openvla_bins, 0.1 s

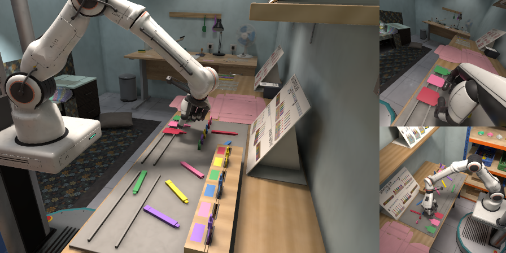R -34 -7 1119, -36 81 46, 24 -40 89, 10, tips 25 44 154, 25 90 157, 9 61 105, -14 57 94, -31 56 84. Base. Camera 1315, 3 -91 -42

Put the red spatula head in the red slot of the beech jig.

128 128 128 128 128 128 19 128 128 128 128 128 128 128 128 128 128 128 128 128 128 128 128 128 128
